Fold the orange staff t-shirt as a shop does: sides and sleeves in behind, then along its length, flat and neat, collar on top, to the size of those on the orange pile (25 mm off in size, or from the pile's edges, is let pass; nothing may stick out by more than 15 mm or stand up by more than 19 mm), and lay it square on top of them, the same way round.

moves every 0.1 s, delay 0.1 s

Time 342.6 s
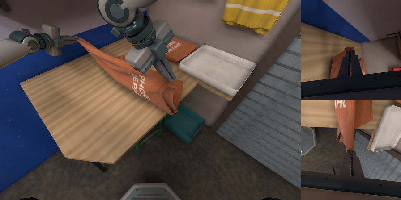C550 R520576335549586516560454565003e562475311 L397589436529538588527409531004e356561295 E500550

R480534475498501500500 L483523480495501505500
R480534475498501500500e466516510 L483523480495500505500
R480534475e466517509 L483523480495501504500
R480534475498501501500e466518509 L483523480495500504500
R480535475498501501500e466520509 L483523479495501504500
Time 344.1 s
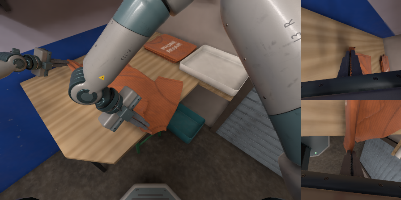C550 R499612311549587508562458567003e529498322 L380615417524557579541421545004e348563281 E500550

R493514489 L494510491497500502500
R494512491e493519507 L495507492
R496509492499500501500e497518507 L497505494498500502500
R497506495e499515506 L498503496
R499503497
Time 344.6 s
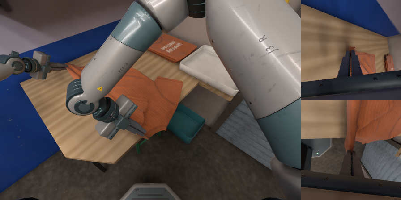C550 R496617307549587508562459567003e527507326 L377619414523560577543423547004e347563280 E500550

hold
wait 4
L502497499
hold
hold
L501498499
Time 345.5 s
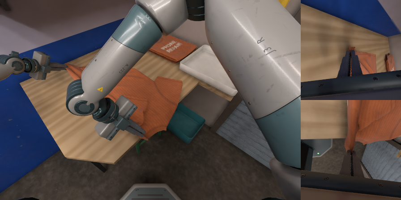C550 R496618307549587508562460568003e527509327 L377619414523560576543423548004e347563279 E500550

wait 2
R500501498 L499500499
R498502496501501499500 L497501499
R496505494e491510501 L495503497499501501500
R494507491e491517504 L493504494
R492509489500500500500e494526508 L492507491498500502500
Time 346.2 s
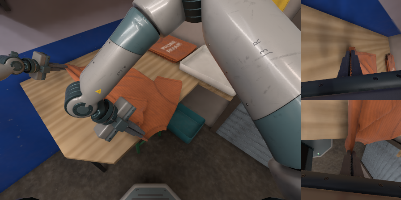C550 R495619306549587508562459567003e526510327 L376620414523561576544424548004e347563279 E500550

R490512487e494534510 L491508488498500502500
R489513486e493537510 L491510487497500503500
R488514485e490534507 L490510486497500503500
R488513484e488535505 L489510485497500503500
R488514484e488536504 L488511485497500503500
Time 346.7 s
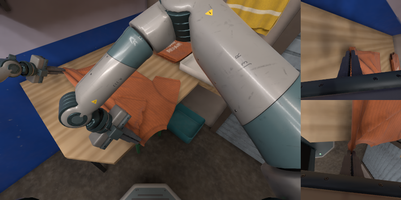C550 R491624301549587508562459567003e523521330 L372624410522563574546426550004e346563277 E500550

R487514484e487533502 L488511485497500503500
R487514485e485527499 L488511485496500504500
R487514485e485527498 L488511485496500504500
R488513484e486531498 L487510484495500504500
R488511484e489529499 L487509484496500504500
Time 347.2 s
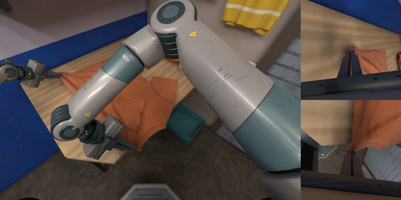C550 R486629296550587508562459567003e518532330 L367629404519568571549430553004e345563274 E500550

R488509484e489527498 L488507484496500504500
R489506486e492528499 L489505486497500503500
R490505488e495532500 L490503487497500503500
R492503490e497533499 L492502490e499497498
R494503492e497529500 L494501492
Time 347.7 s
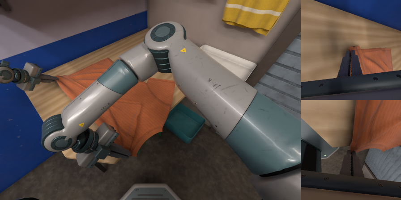C550 R481632291549587508562459567003e514543330 L362632399516571568551435556004e344562271 E500550

Re499521500
hold
hold
hold
hold
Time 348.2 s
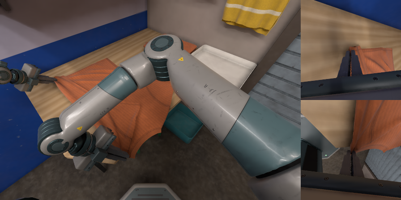C550 R480633289549587508562459567003e514550330 L361632398516572568552436556004e343561270 E500550

hold
R501499499500500500519 L503495501500500500518
L505493503
L505494503
hold
hold
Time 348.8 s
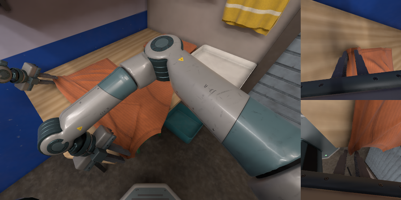C550 R480633289549587508562459567022e514550330 L362631399516572567552436556022e343561271 E500550

R500499498 L501497499
R498498496e500508500 L498497495
R496496494e499518499 L495496491
R494493491e499531498 L491494486
R494491490e500540497 L489492483
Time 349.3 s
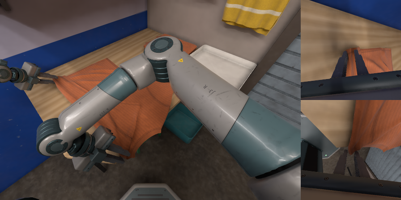C550 R479633289549587508562459567022e514552330 L361631398516572567552436556022e343561270 E500550

R494488490500500501500e500541496 L489487482500499501500
R495486491e501537496 L490482482499500502500
R497482493500500502500e498514497 L495472483498501503500
R499477496500500502500e499488501 L498463484497502504500
R501472497500500503500e502466505 L505461486496502505500
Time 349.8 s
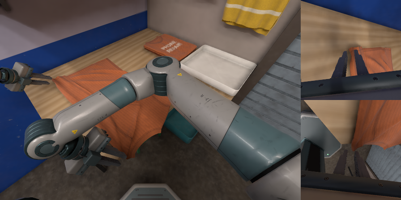C550 R477628286548587507562460567022e514565329 L357626392515573567553437557022e341558264 E500550

R502468498500501504500e505452507 L511463488496502507500
R503469497500502505500e507449506 L524469494495503508500e501495501
R505471498500502506500e511449506 L536474501495503508500e505495519
R510474501499503507500e520449508 L549478510495504508500
R517478505499503507500e528454510 L558481516495504508510
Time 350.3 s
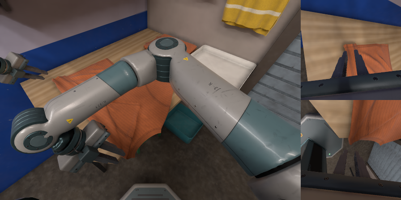C550 R477618285544590507565463566022e515550331 L363613389511577563560445558022e341555263 E500550

R527480511499504508500e542462514 L565484520495504509500
R535482517499504508500e553475517 L569487522495503509500
R544483522499505509500 L568490521495503509500
R549485526499505509510 L567493520496503508500
R552489528499505509500 L563495518497504507500
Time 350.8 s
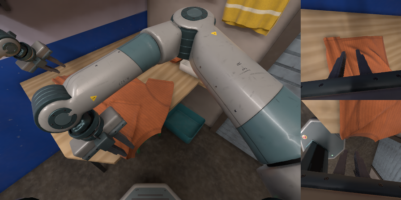C550 R486610290534594504572471564022e531536336 L386608396505582557568456559032e347553281 E500550

R551492527499505508500 L561497517498504506500
R549495525500505507500 L560498516498504505500
R547497524500505505500 L559499516498504505500
R546499523500504504500 L559499516498504505500
R545500523501504504500 L559499516498504506500e538497544
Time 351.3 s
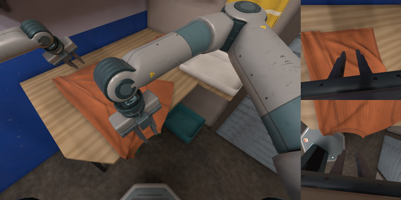C550 R505607300524597501578480559032e562535341 L409607403501585553574464556032e357552299 E500550

R545500523501504504500 L560500516498504506500e541495544
R545500522501504504500 L560500515498504505500
R545500522501504504500 L560501515499504505500
R545500522501504504500 L559501516499504505500
R545500522501504504500 L559501516499504505500
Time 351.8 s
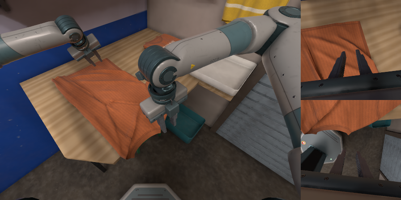C550 R521607309518598501582485554032e588537338 L431608409498586551579471553032e372551315 E500550

R545501523501504504500 L559502516498504506500
R545501523501504504500 L560503516498504506500
R545502523501504504500 L560503516498504506500
R545502523501504504500 L560504516499504505500e560498531
R545503523501504504500 L560505516499504505500
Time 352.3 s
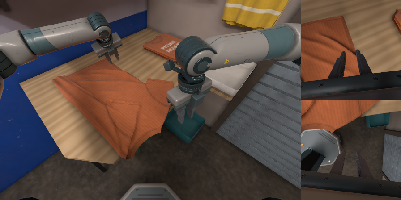C550 R538608318512599501586489550032e613540329 L453609416494587549584478550032e391550328 E500550

R545503523501504504500 L559506516499504505500
R544504523501504504500e549507462 L558507516499504505500
R542504521501503504500e543506463 L554507515499504505500
R538504519501503503500e536505467 L549507514499503504500
R532503516501503503500e528506472 L542506512499503503500
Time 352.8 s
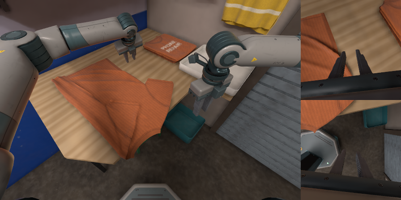C550 R554610327506600501589494545032e633544315 L475612423490588547588485546032e414550338 E500550

R527503513e522506477 L536506510499503503500
R521502511501502502500e518506481 L528505508
R516502508 L521504505
R510500505 L512501503501501501500
L506500501
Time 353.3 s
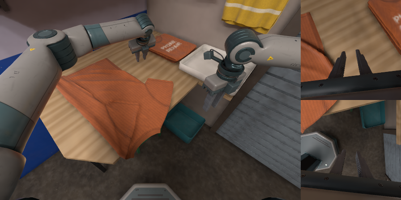C550 R565611333503600501590497543032e643546305 L488614427488588546590490543032e431551341 E500550

hold
L500499499500500500500
hold
hold
R499499499
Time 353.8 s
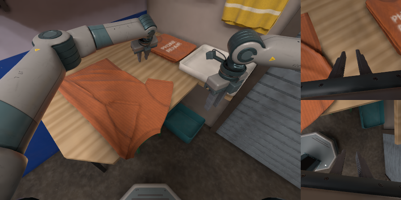C550 R566611334503600501590497543032e644546304 L490615427488588546590490543032e433551341 E500550

hold
R497499499 L498499499
R496499499 L497500499
hold
hold
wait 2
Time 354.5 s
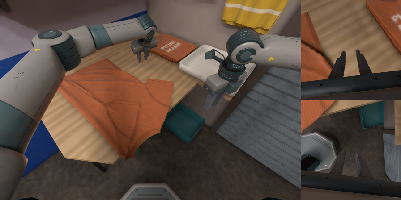C550 R565611334503600501590497543032e643546305 L490615427488588546590490543032e433552341 E500550

R495499498500500500518 L496498496500500500518
R491499497 L492498492499499499500
R484499495499499500500 L486498488499498499500
R479499493499498499500 L481499484498497499500
R473499490499497499500 L477499479498497499500
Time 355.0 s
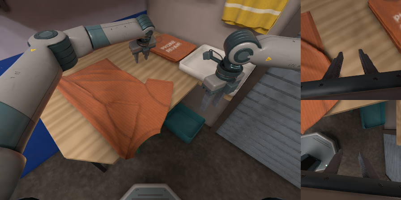C550 R563611333503600501590497543050e642546306 L487615425488588545589490544050e430551341 E500550

R468499489499496499500 L473500475497496498500
R462499487499495499500 L468499471496496498500
R457500485499494499500 L464500467495495498500
R453500483498494499500 L460500464495494498500e457497489
R452500482498494499500e455496534 L459500463495494498500
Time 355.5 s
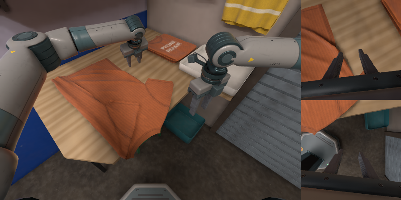C550 R550611329504600500588496548050e632546316 L477615416488590541587490549050e417551338 E500550

R451500482498494499500 L458499462495494497500
R451501482498494499500 L458499462494494497500
R451501482498494499500 L459500461494494497500
R452502482498494499500 L459500461494494498500
R452502482498494499500 L459500462494493498500
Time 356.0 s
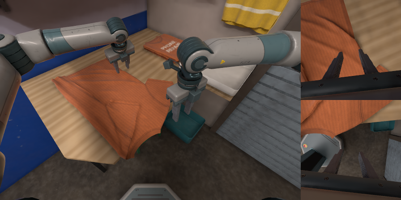C550 R532612322506600498583496555050e614545329 L462615402488593535582490556050e400550333 E500550

R453502481498494499500 L459500462495494498500
R452502481498494500500 L459500462495493498500
R453502481499495500500 L460500462495494498500
R452502480499495500500 L460500461494494498500
R453502480499495499500 L460500462494494498500
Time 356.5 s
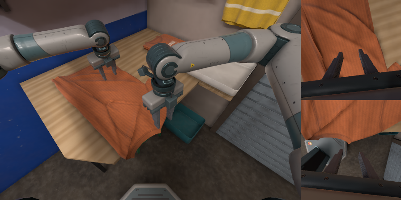C550 R514613316508600496579496561050e593546337 L446616388488595528577491563050e384551324 E500550

R452503480498494499500e440500510 L460501461495494498500
R452504480498494499500e442503508 L459502461496495498500
R452505479498495499500e441503505 L459503460496496499500
R452506479498495499500 L459503460496497500500
R454508479499495499500 L461505461496497500500
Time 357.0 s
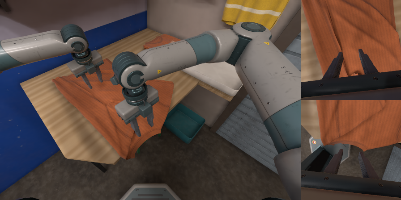C550 R496615308510599494574496567050e570546342 L431617373489597522573493568050e369552312 E500550

R457509481499495499500 L463506463496497500500
R462510482499496500500 L466507466497497500500
R467510483499496500500 L470507470497497500500
R473511485499497500500 L474507475
R477512488499497500500 L478508479498498499500
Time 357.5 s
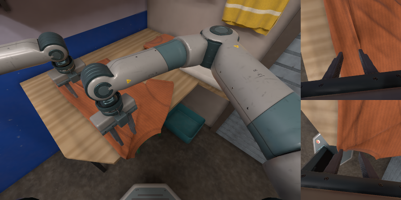C550 R480618302512599493570496571050e551548341 L417619360489598517570495571050e358553299 E500550

R481514490 L482511482498498499500e487500481
R485515492 L486513485498498499500e490502484
R489514493500499501500 L490513489
R492511495 L493511491499499499500
hold
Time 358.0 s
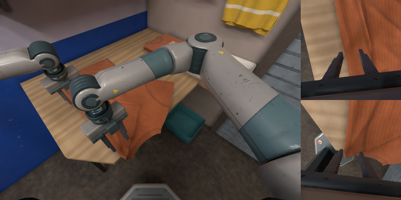C550 R474625299513599492568497573050e542553340 L411625355490598515568496573050e353555291 E500550

R498504497501499500500 L498504496
hold
hold
hold
hold
hold
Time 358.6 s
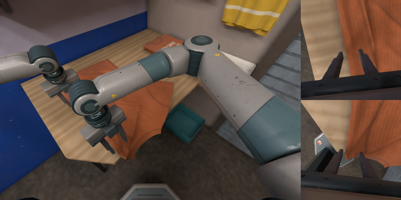C550 R472627298513599493568496573050e540554339 L410627354490598514568496573050e352556289 E500550

R502499499
R503499499 L503498500
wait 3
L501499499
hold
hold
R501500499
R501502499 L501501499
R500504499 L501503499
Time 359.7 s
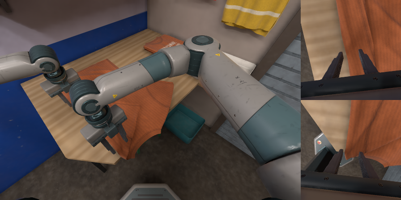C550 R473627298513599493568496573050e540554339 L410627354490598514568496573050e352556290 E500550

R500505499 L500505499
R500506500 L500506499500499501500
R500507500 L500507499
R500507500 L501507499
R500507499 L501507499
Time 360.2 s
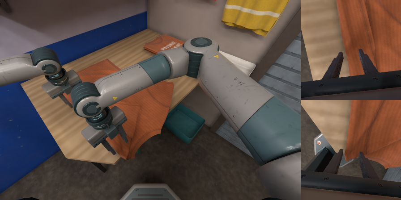C550 R473630298513599493568496573050e540556339 L410630354489598514567497574050e352557290 E500550

R500507499 L501507499
R500508499 L500506500
R500508499 L500506500
R500508500 L500506500
R500507500 L501507499
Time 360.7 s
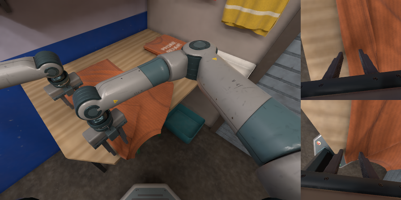C550 R472632298513599493568496573050e540558339 L410632354489598514567497574050e352558290 E500550

R500506500 L501506499
R500505499 L501505499
R501504499 L501503499
R501502499
hold
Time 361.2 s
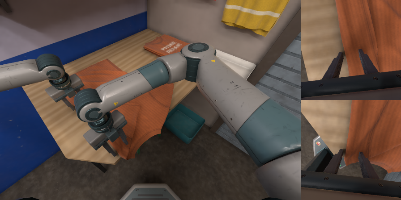C550 R472635298513599493568496573050e540559339 L410635354489598514567497574050e352559290 E500550

hold
L500499499
R500499498
R499499497 L499499498
R498499496
R497499495499500501500 L499499497
R496499494 L499499496
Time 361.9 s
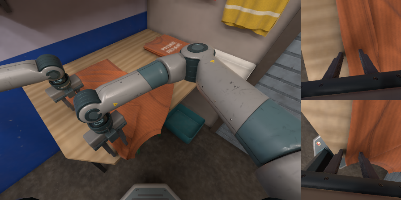C550 R472635298513599493568496573050e539560339 L409635354489598514567497574050e352559290 E500550

R496499494 L498499496
R496499494 L498498496
R496499494500499500500 L498498496
R496499494
R497499495 L499499497
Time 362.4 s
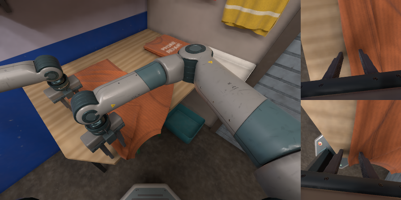C550 R470635296512599492567497574050e538560338 L409635353489598514567497574050e351559289 E500550

L500499498
hold
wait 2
R502498500 L502497500
R503496502 L503495502
R506493505500501501500 L506492504499501501500
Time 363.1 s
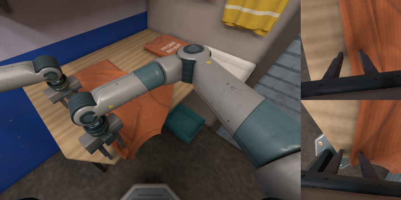C550 R469635295512599492567497574050e536560338 L408635352489598514567497574050e351559288 E500550

R508492508499501501464 L508491506499501501464
R509492511 L509491508
R509493512499500501500 L509493508499500501500
R509495512499500501500 L509494508499500502500
R509497511 L509496508
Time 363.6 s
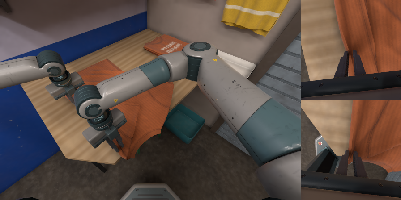C550 R472632299511599491568499574014e540559339 L411632355489598513568498573014e353558292 E500550

R509499511 L509498508499500501500
R509501511500500501500 L509500508
R508504512 L508503507
R508506511 L508506507
R507507510 L506507505
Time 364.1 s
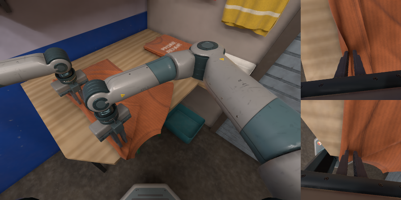C550 R475633303510599491568500574014e546559340 L414633358487599512568500574014e357559297 E500550

R505506508 L505506504
L504504502
R502502501
hold
hold
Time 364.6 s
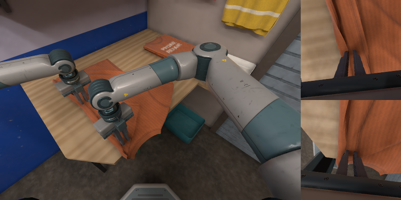C550 R476635306510599491568500574014e549560341 L415635360487599512568500574014e358560299 E500550

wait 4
R501500499
hold
R501501499
hold
R501501499
R501501499
R501501499
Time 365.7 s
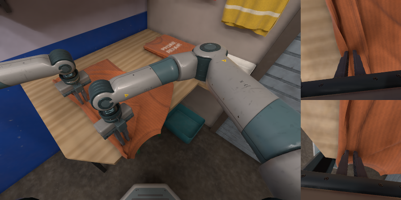C550 R476635306510599491568500574014e549560341 L415635360487598512568500573014e358560299 E500550

R500501498 L500500499
R499500496 L499499498
R497500495 L498499497
R496500494 L498499497
R496500494 L498500497
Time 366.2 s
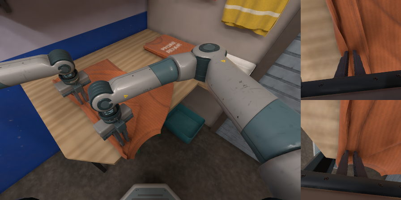C550 R476636305510599491568500574014e548561340 L415635359487598512568500574014e358560298 E500550

R496500494 L499500497
R497500494 L499499497
R497500494 L499499497
L499499497
R499500497
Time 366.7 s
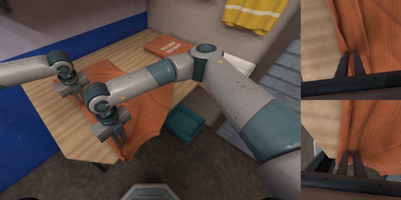C550 R474636303510599491568500574014e546561340 L414635359487598512568500574014e357560297 E500550

hold
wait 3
R500498499 L501497499500500501500
R500495499499500500503 L501494499500500501503
R500493498 L500493499
R500493498500500500506 L500493498500500500506
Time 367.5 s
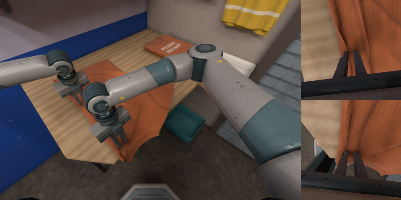C550 R474635303510599490568500574017e545561340 L414634358487598512568500574017e357560297 E500550

R499495497 L499494497
R498497496500500500510 L498496496500500500510
R497498495 L497497495
R496499494500500500509 L496498494500500500510
R495499494 L496498494
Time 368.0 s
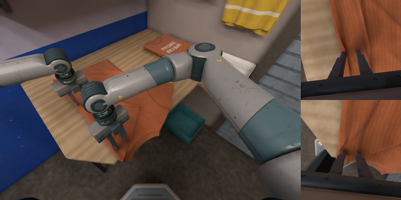C550 R473634302510599490568500574042e545560340 L413633357487598512568500574043e356559296 E500550

R495499493500500500510 L495499493500500500509
R496499494 L495499493
R496499493500500500510 L496499493500500500510
R496499494 L496499494
R496499493 L496499494
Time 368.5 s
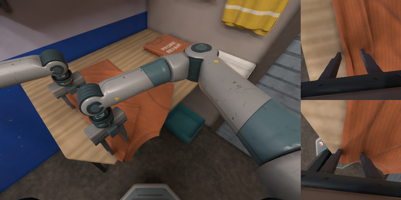C550 R471634300511599490568500574062e542560339 L411633355487598512568500573062e355559294 E500550

R497499495
hold
hold
hold
R501502499 L501502499
R501504499 L501505499
